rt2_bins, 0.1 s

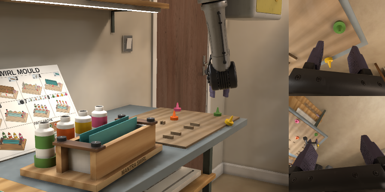R 250 -500 536, 0 0 -100, -49 -87 0, 94. L 171 -132 112, 1 1 -100, -64 -77 -1, 54. Base. Camera -618 1446 388, 60 -78 -16, -79 -61 0

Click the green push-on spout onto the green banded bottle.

0 128 128 128 128 128 128 0 127 128 124 128 128 127 109 128 128 128
